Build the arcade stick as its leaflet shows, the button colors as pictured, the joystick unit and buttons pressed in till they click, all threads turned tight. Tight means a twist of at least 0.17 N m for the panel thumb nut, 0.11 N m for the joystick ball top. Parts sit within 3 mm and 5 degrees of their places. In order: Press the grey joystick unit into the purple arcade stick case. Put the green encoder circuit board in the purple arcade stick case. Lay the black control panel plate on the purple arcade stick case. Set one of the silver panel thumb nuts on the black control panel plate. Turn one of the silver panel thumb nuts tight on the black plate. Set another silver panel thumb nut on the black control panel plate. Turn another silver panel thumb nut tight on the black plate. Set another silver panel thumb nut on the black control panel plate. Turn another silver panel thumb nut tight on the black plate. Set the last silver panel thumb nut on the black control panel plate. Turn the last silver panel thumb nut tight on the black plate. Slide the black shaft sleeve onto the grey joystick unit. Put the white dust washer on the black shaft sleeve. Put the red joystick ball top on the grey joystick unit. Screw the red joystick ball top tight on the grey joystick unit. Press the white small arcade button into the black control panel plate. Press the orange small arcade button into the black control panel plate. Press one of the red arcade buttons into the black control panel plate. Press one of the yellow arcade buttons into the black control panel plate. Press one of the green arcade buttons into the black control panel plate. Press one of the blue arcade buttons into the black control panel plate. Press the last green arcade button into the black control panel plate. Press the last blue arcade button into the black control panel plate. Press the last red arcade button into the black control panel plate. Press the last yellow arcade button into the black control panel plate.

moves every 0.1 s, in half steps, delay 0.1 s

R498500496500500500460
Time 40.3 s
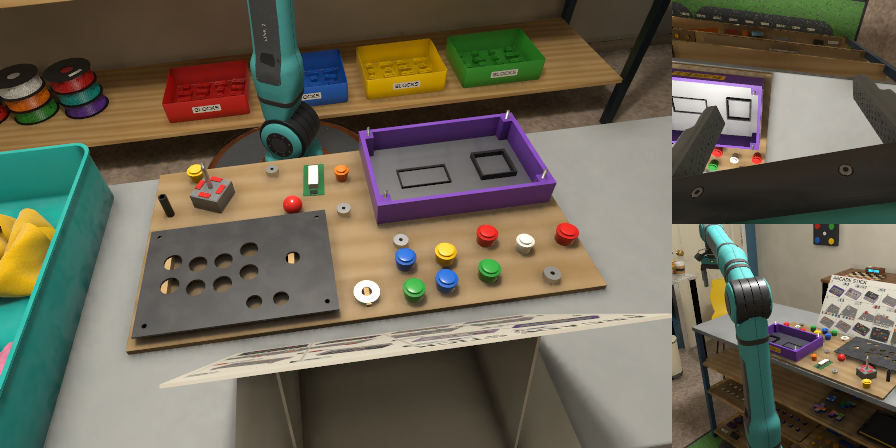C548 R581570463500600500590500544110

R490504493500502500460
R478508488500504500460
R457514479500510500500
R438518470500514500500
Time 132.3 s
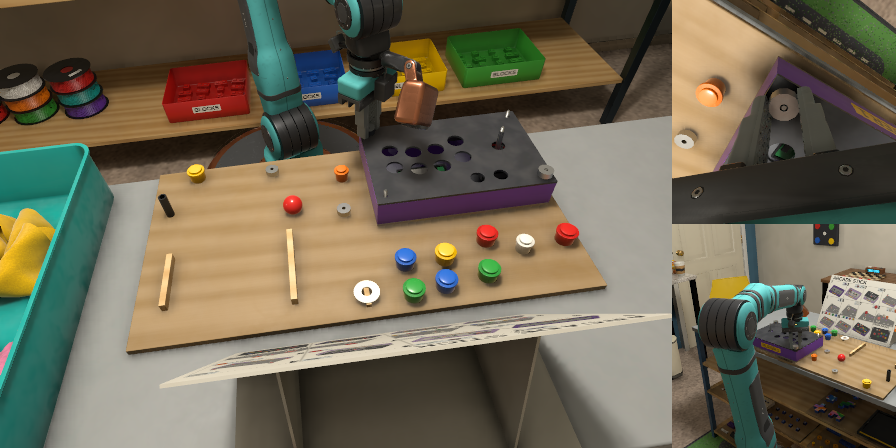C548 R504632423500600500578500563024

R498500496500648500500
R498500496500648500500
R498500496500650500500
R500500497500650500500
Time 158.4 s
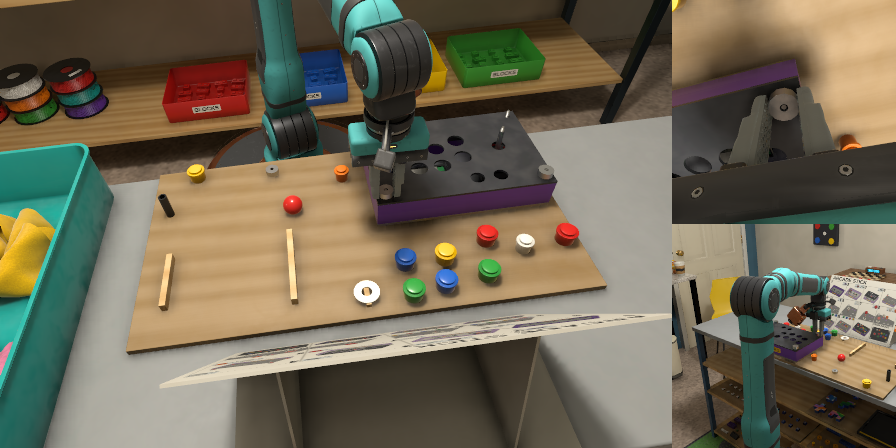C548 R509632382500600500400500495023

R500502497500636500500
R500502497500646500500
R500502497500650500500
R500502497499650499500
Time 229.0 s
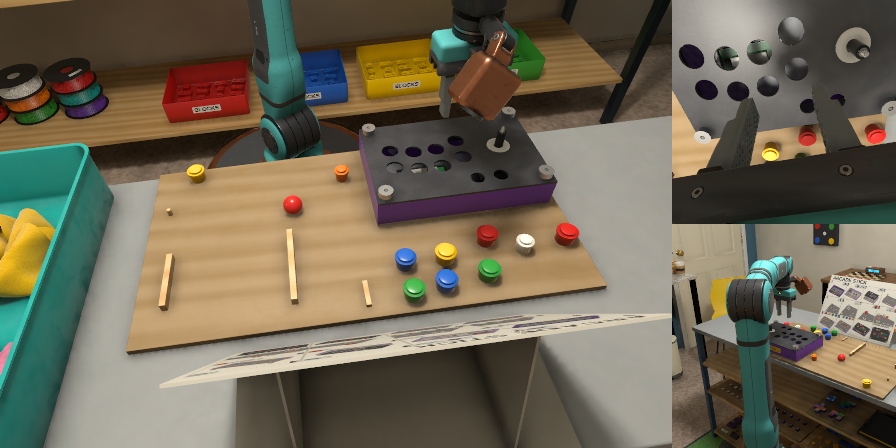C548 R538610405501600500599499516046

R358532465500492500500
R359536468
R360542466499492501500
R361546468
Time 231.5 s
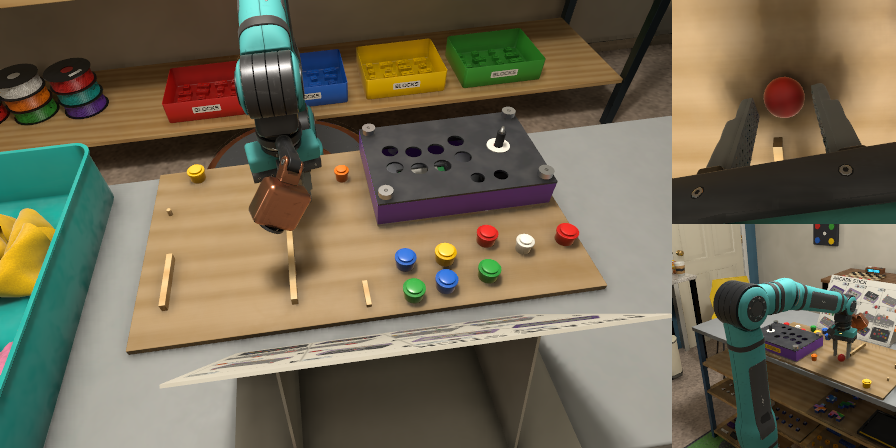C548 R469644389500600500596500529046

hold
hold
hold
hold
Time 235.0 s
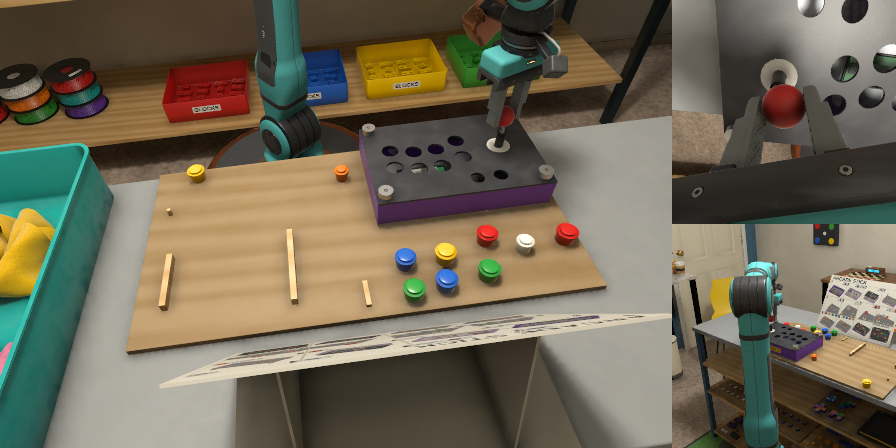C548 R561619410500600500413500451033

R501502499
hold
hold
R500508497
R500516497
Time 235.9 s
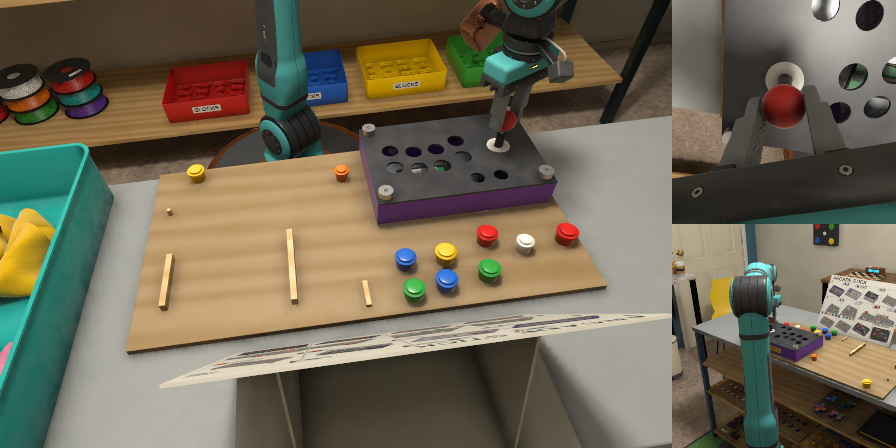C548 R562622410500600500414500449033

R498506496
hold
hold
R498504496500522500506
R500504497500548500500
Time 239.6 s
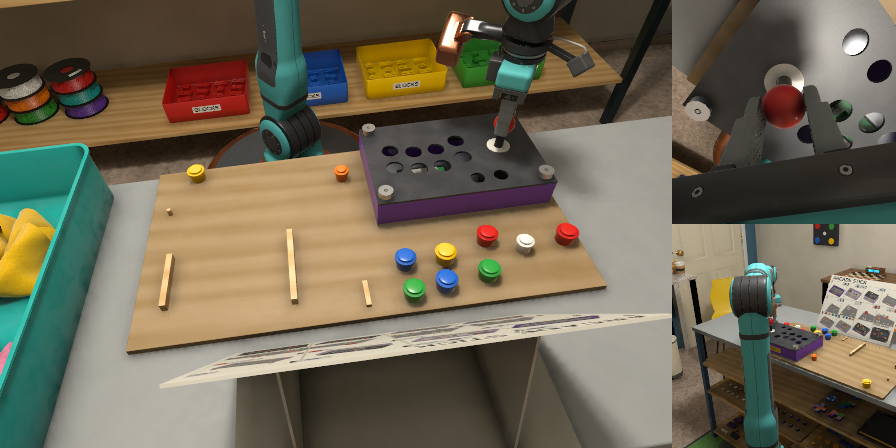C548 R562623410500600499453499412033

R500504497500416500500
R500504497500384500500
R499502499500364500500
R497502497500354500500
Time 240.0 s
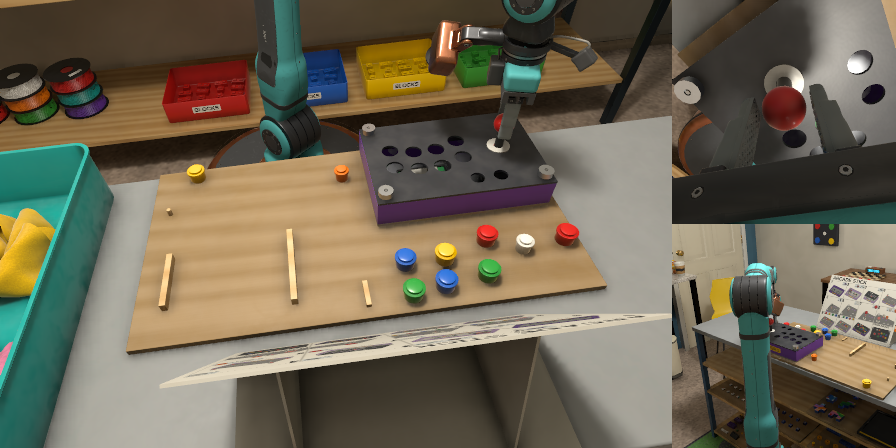C548 R562623410500600500496500400043

R497502497500350500500
R500502497500350500500
R500502497500350500500
R500500497500350500500
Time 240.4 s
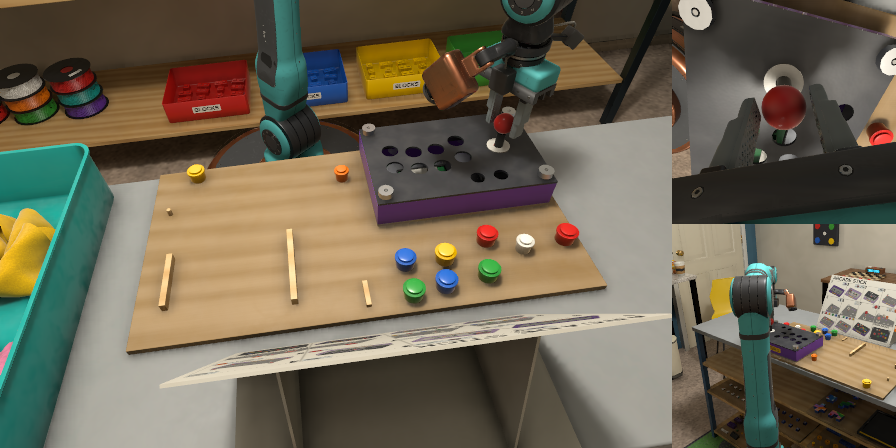C548 R562623410500600500563500422043

R499500499500350500500
R499502499500350500500
R499502499500350500500
R500502497500350500500
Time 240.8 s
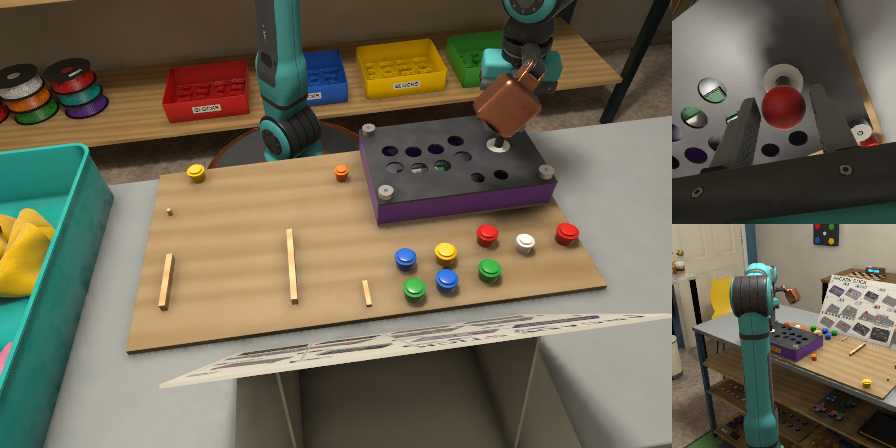C548 R562623410500600500600500503043

R498502496501350499500
R498502496501350499500
R498502496501350499500
R499502499501350499500
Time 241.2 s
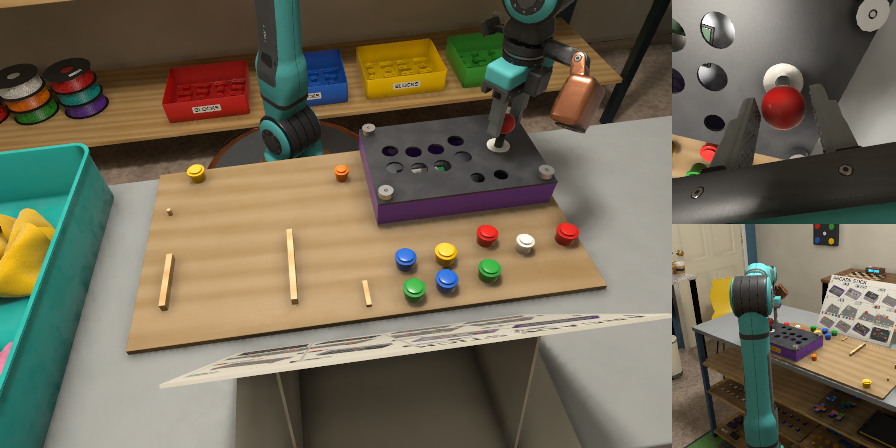C548 R562623410499600500573500568043

R499500499501350499500
R499500499501350499500
R500500497501350499500
R500502497500348500500
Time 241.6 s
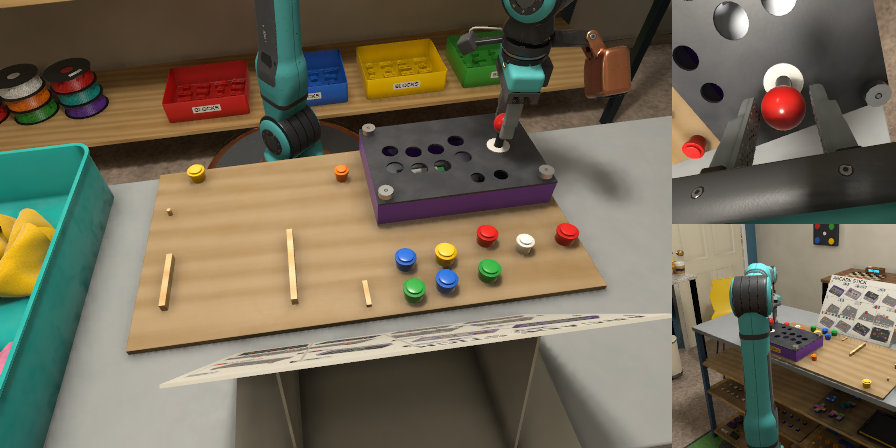C548 R562623410500600500500500600043

R498502496500348500500
R498502496500350500500
R498502496503350500500
R500502497501350501500
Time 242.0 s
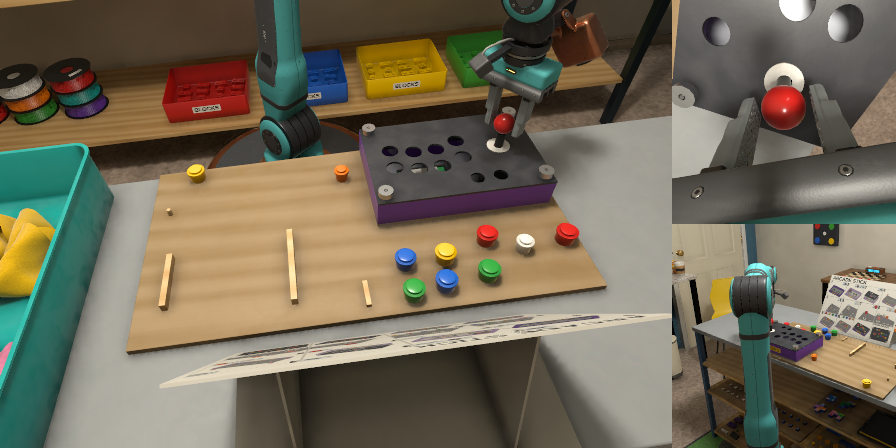C548 R562623410500600499426500567043

R500502497501350501500
R500502497500354500500
R500502497501374501500
R500502497501400501500
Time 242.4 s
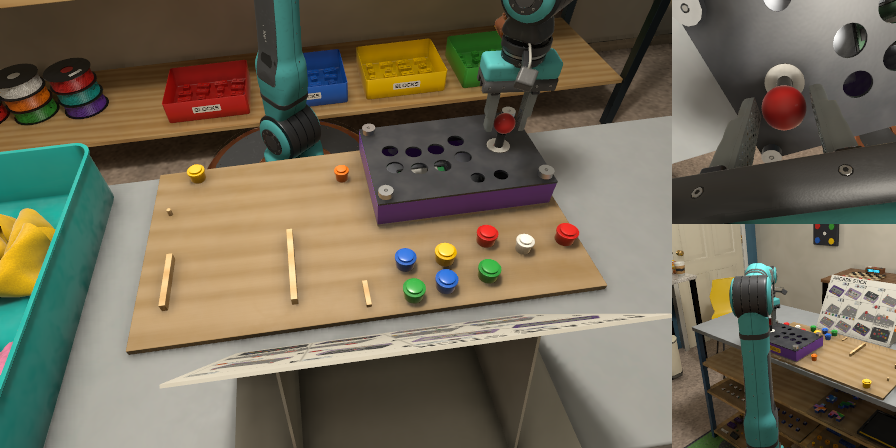C548 R562623410500600499400500492043

R500502497501436501500
hold
hold
R499500499500496500500
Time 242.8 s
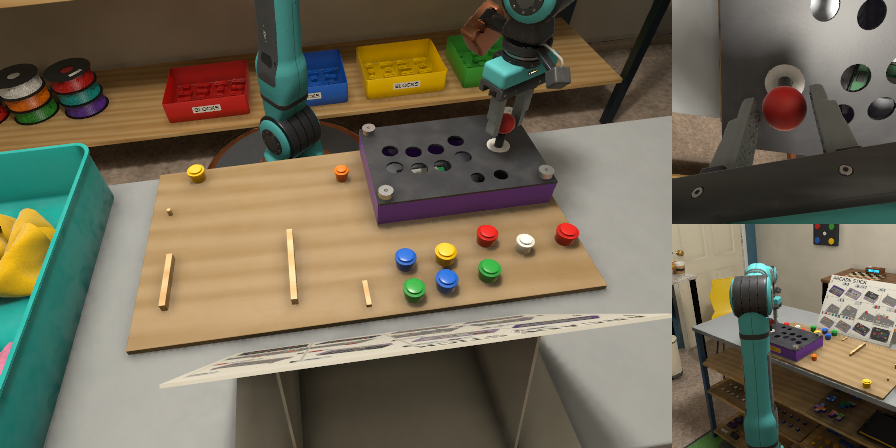C548 R562623410500600500414500449043

hold
hold
R498502496500522500486
R498502496500548500500
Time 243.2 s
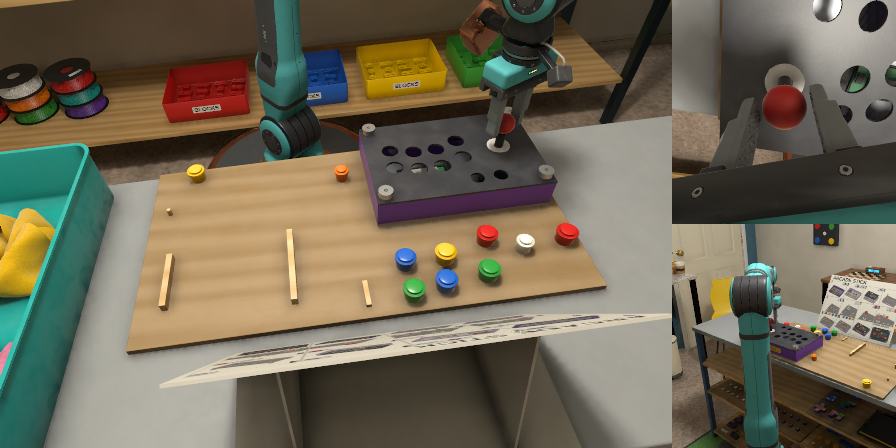C548 R562623410500600500414500448043

R500502497500586500500
R500502497500616500500
R500502497500638500500
R500502497500646500500
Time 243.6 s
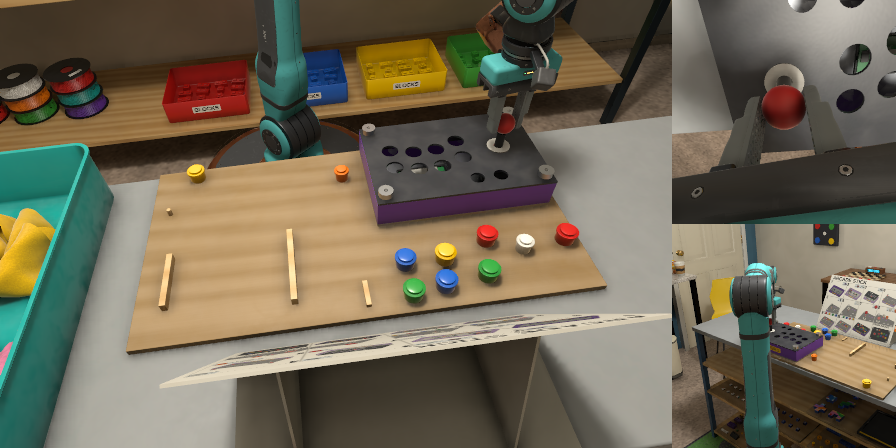C548 R562623410500600500400500492034

R500502497500650500500
R500502497500650500500
R500502497500650500500
R500502497500650500500
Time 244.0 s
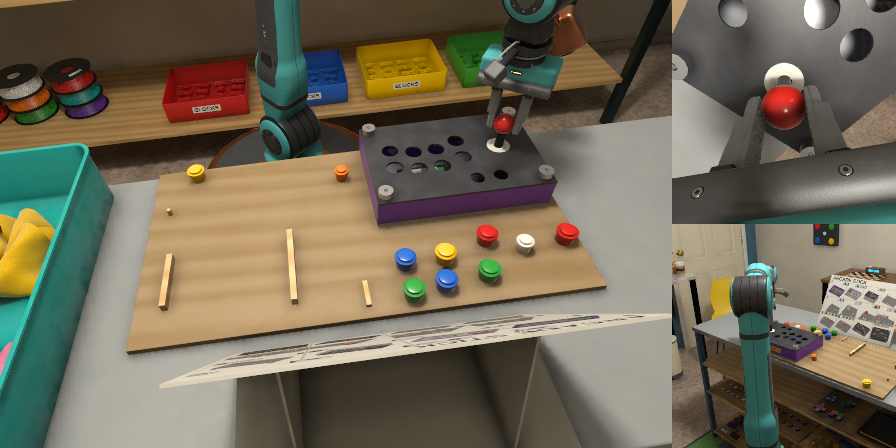C548 R562623410500600500420500560034

R500502497500650500500
R500502497500650500500
R500502497500650500500
R500502497500650500500
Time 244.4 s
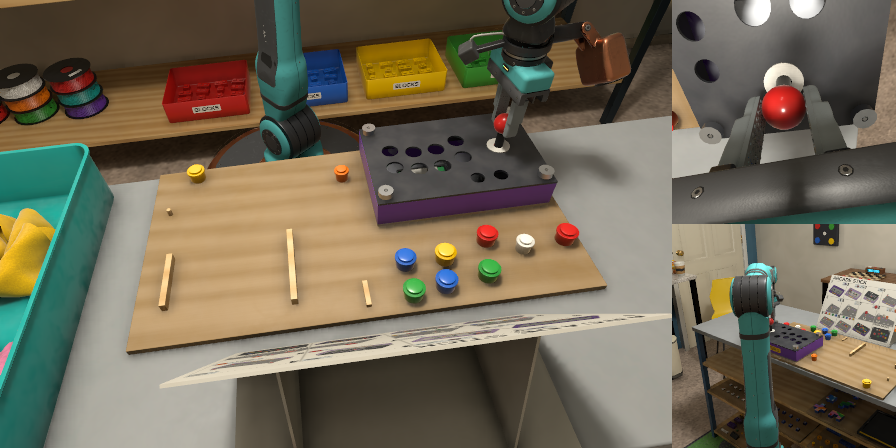C548 R562623410500600500489500599034

R500502497500650500500
R500502497500650500500
R500502497499650501500
R500502497499650501500
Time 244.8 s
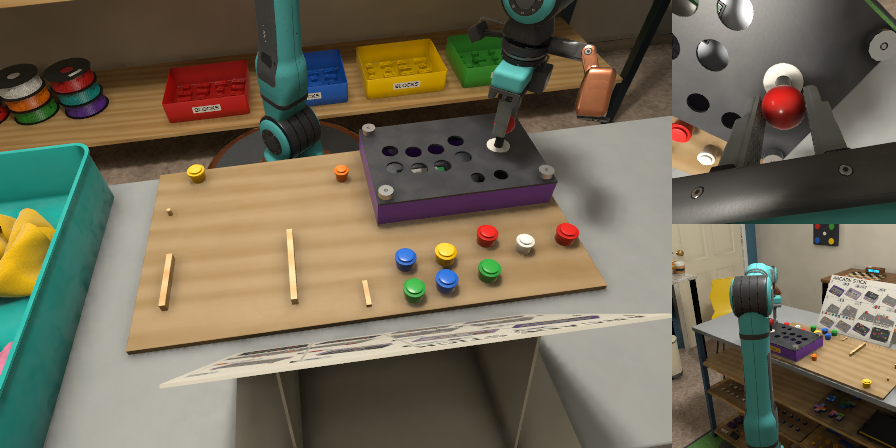C548 R562623410500600501565499576034

R500502497499650501500
R500502497500650500500
R500502497500650500500
R500502497500650500500
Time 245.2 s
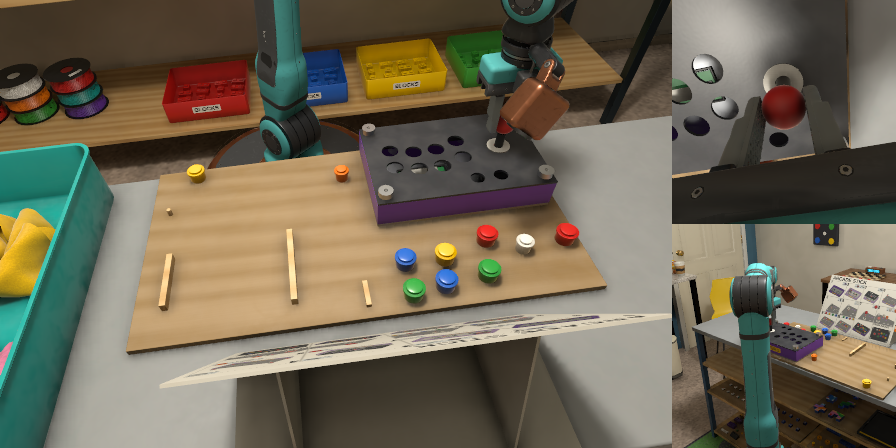C548 R562623410500600500600500493034

R500502497500652500500
R500502497501652501500
R500502497501650501500
R500500497501650501500
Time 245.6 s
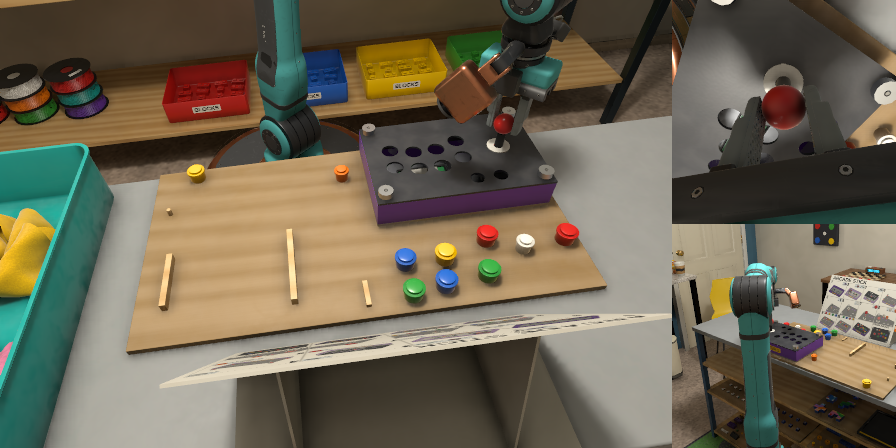C548 R562623410500600500562500422034

R500500497500650500500
R500500497500646500500
R500500497500626500500
R500500497500600500500
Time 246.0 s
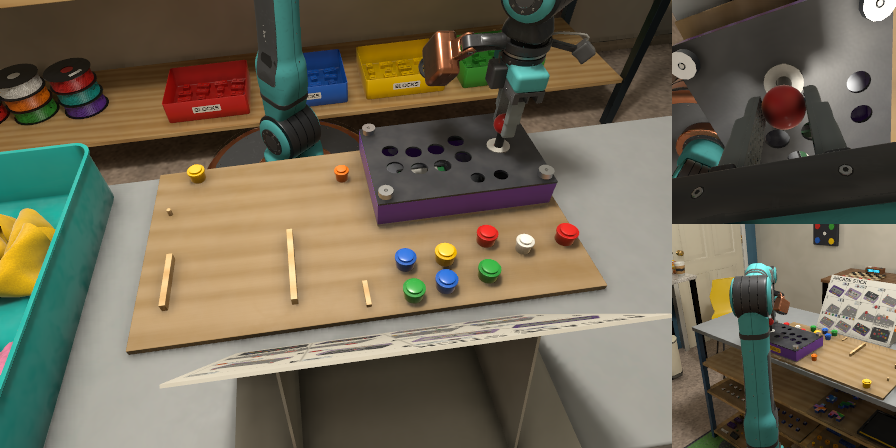C548 R562623410500600499486499401034

R500502497500564500500
R500502497500530500500
R500502497500492500500
R500502497500458500510
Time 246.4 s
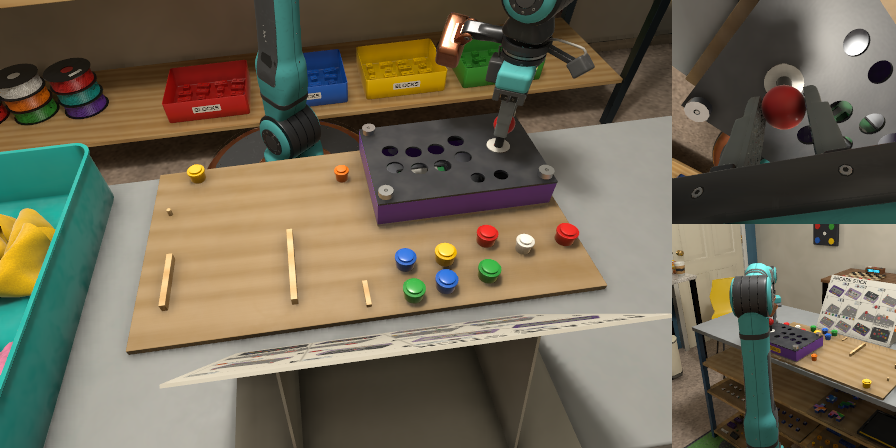C548 R562623410500600500454500411034

R500502497501418499509
R500502497501384499500
R497502497500362500500
R497502497500354500500
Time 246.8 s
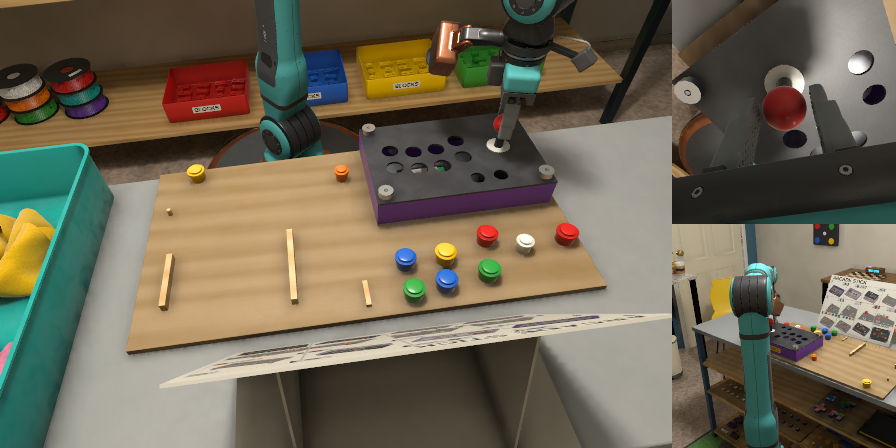C548 R562623410500600500496500400043

R499502499500352500500
R500502497500350500500
R500502497500350500500
R500502497499350499500
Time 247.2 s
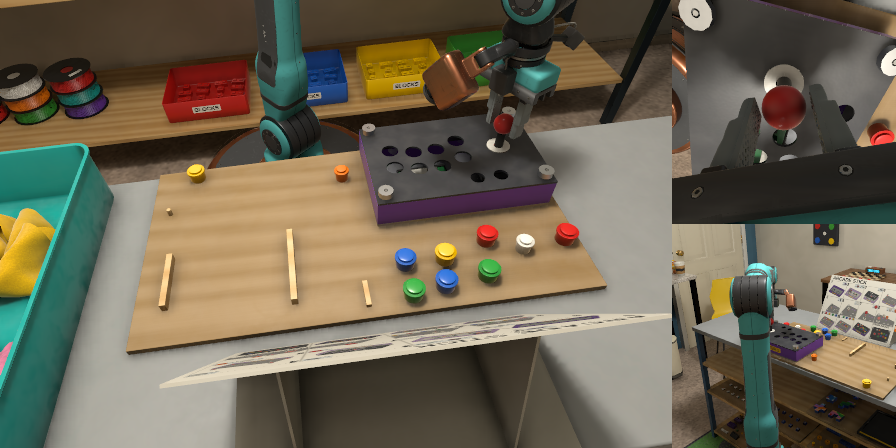C548 R562623410500600500570500429043

R499502499499350499500
R499502499500350500500
R499500499500350500500
R498500496500350500500
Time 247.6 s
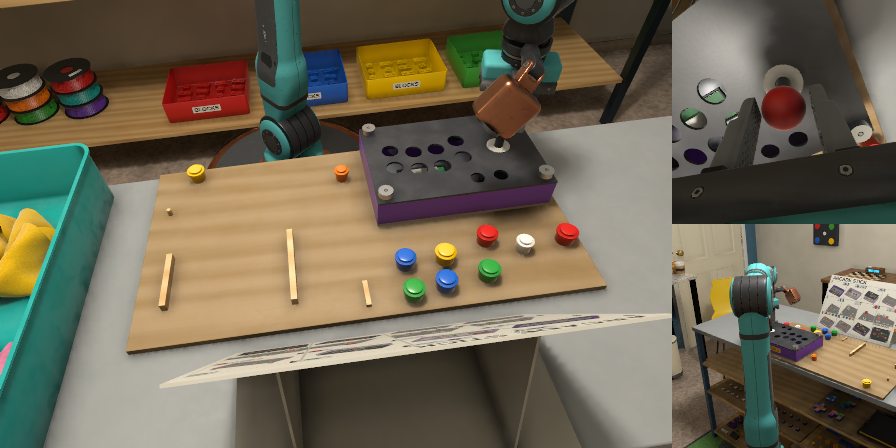C548 R562623410500600500600500503043

R498500496501350499500
R498502496501350499500
R500502497501350499500
R499502499501350499500
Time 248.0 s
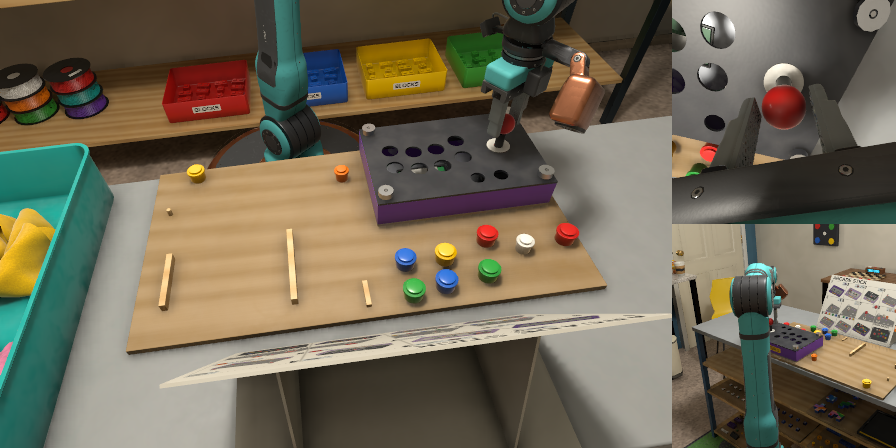C548 R562623410500600500566500575043

R499502499501350499500
R499502499501348499500
R500502497501348499500
R498502496500350500500
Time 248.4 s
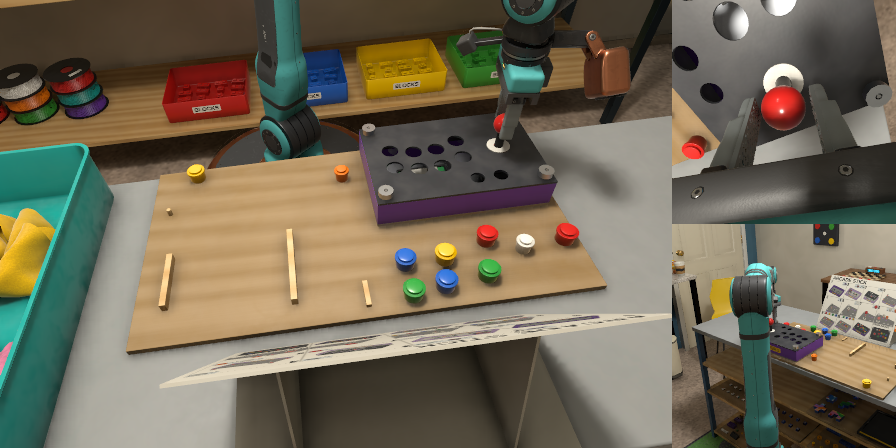C548 R562623410500600500489500599043

R498502496500350500500
R498500496500350500500
R500500497501350501500
R500500497501350501500
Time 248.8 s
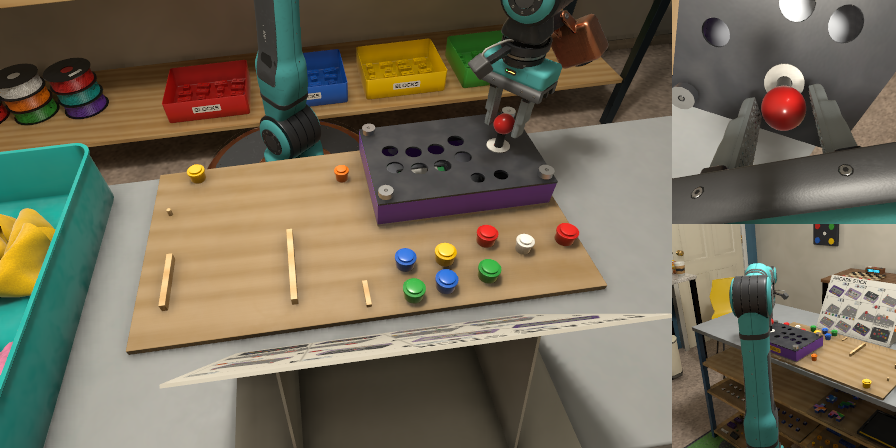C548 R562623410500600499419500559043

R500502497501350501500
R500502497501354501500
R500502497501374501500
R500502497501400501500
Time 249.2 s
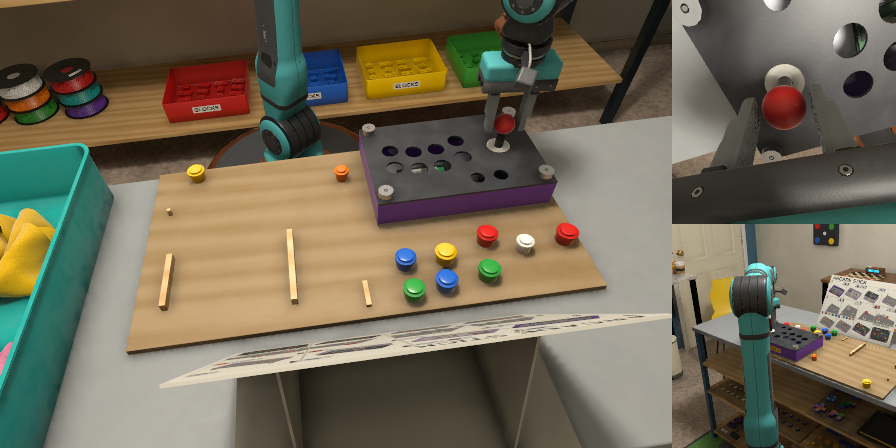C548 R562623410500600499402500482043

R499502499501436501500
hold
hold
R500502497500496500500
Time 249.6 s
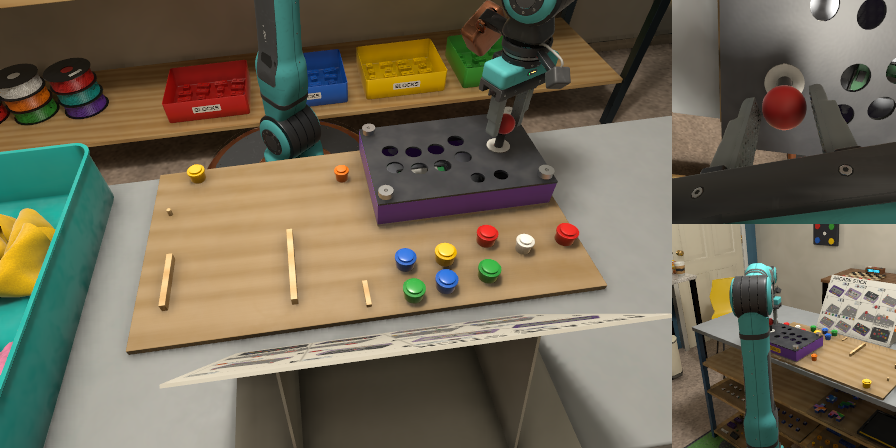C548 R562623410500600500414500450043

hold
hold
R498502496500522500487
R497502497500548500500
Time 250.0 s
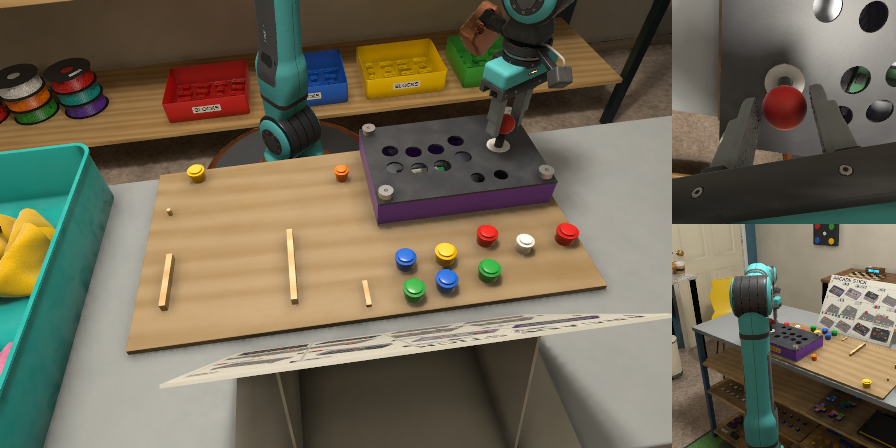C548 R562623410500600500414499448039

R499502499500586500500
R499502499500616500500
R500502497500638500495
R500502497500646500500
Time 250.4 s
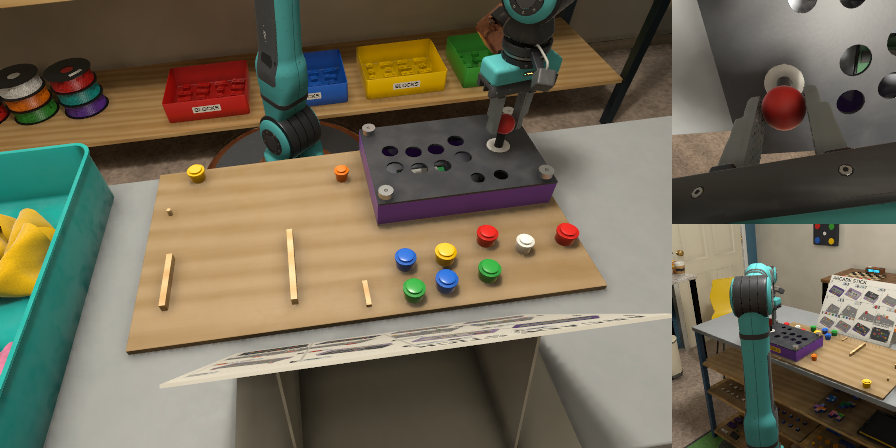C548 R562623410499600500400499492034

R500502497500648500500
R500502497499650499500
R500500497499650499500
R500500497499650499500
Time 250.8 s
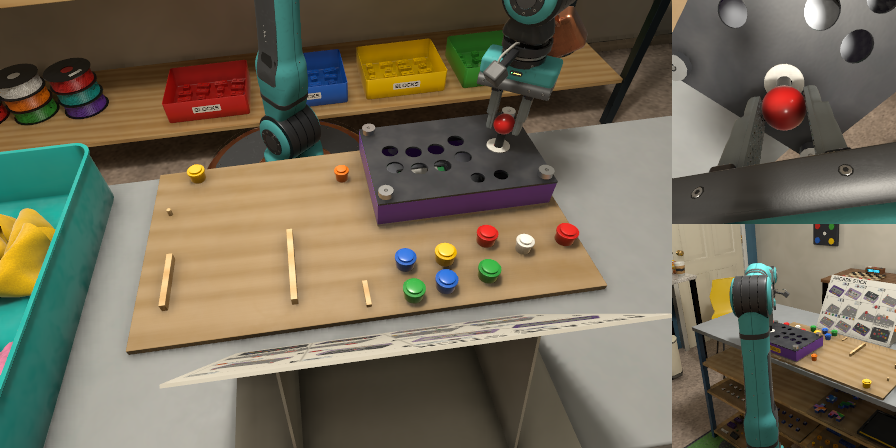C548 R562623410499600500426499567034

R500500497499650499500
R500500497499650499500
R500500497499650499500
R500500497499650499500
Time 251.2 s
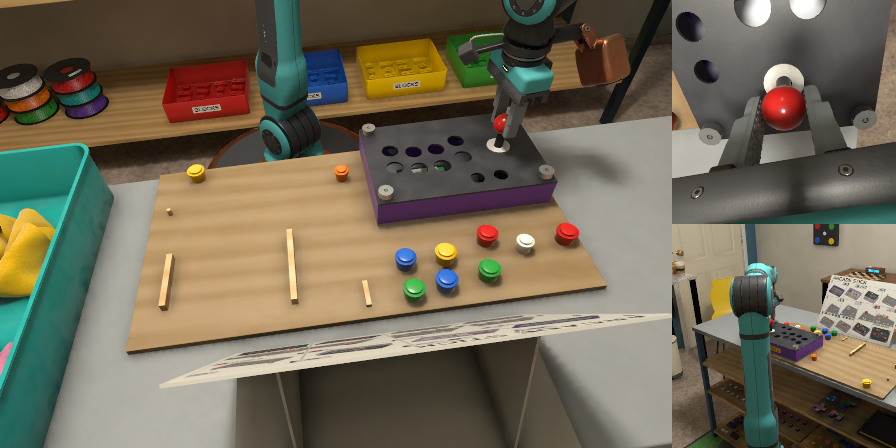C548 R562623410500600500499500600034

R500500497500650500500
R500500497500650500500
R500500497499652501500
R500500497499652501500
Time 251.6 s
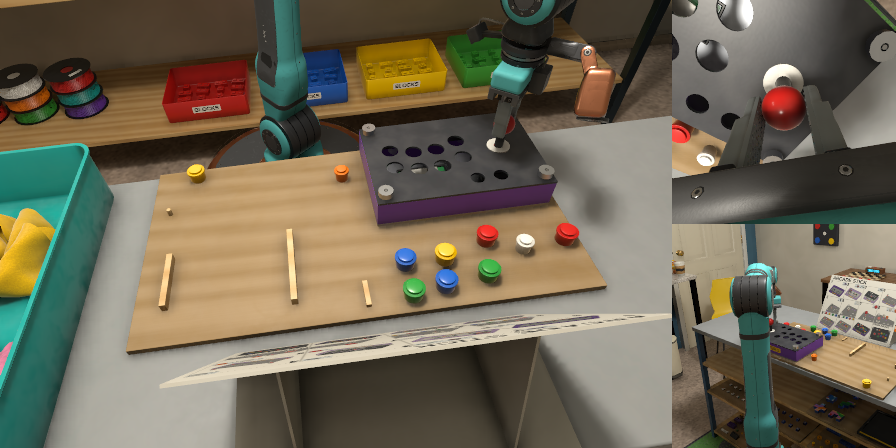C548 R562623410500600501565499576034

R500500497499650501500
R500500497500650500500
R500500497500650500500
R500500497501650501500
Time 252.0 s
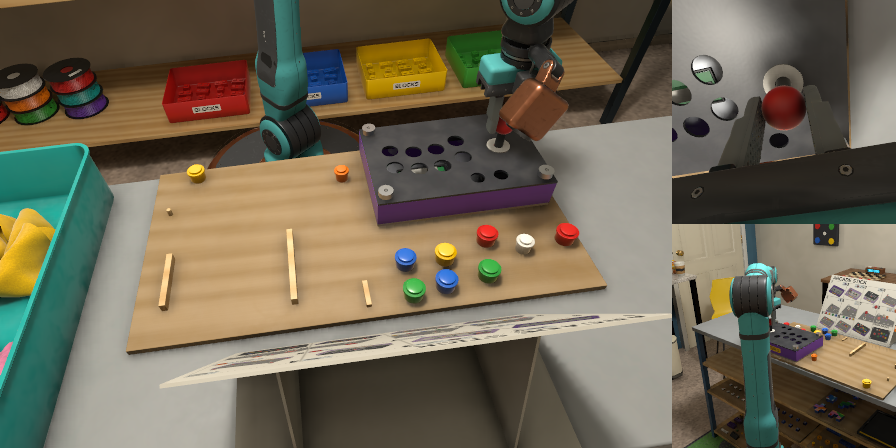C548 R562624410501600500600499503034

R500500497501650501500
R500500497501650501500
R500500497501650501500
R500500497501650501500
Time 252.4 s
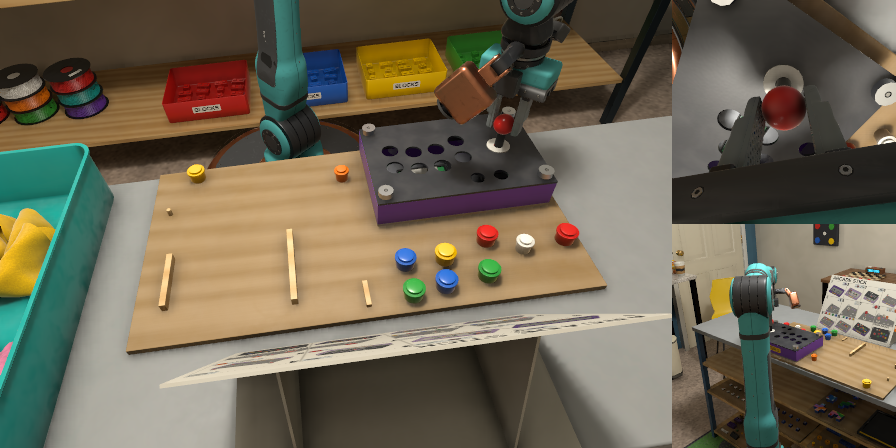C548 R562624410501600500570499429034

R500500497500650500500
R500500497500646500500
R500500497500628500500
R500500497501602499500
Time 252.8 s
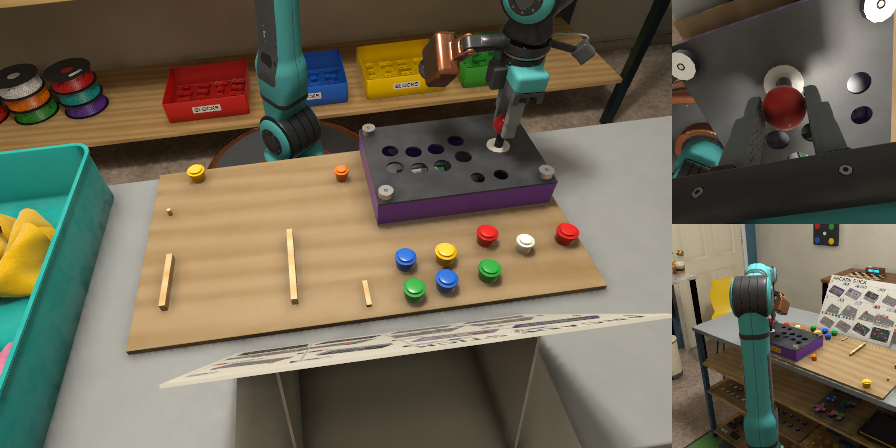C548 R562624410500600499486499401034

R500500497501564499500
R500502497501530499500
R499502499500490500500
R499502499500456500510
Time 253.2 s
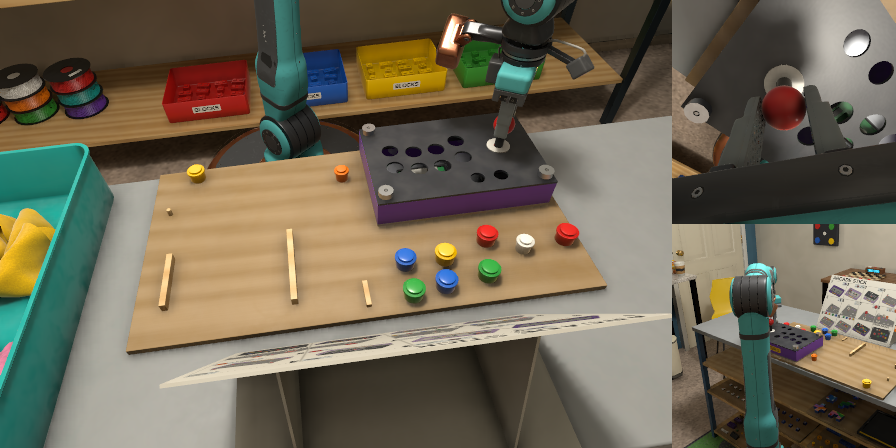C548 R562624410500600499453500412034

R499502499500416500509
R500502497503386500500
R498500496501364501500
R498502496500354500500
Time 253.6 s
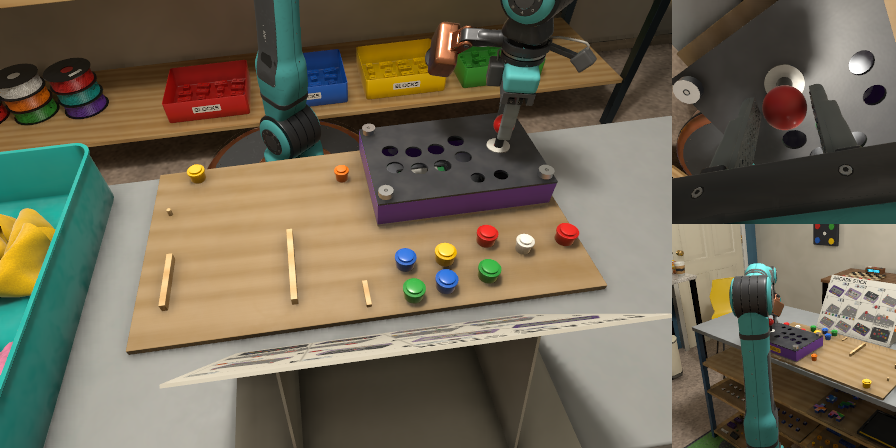C548 R562624410500600500497500400043

R500502497500350500500
R499502499500350500500
R500502497500350500500
R499502499500350500500
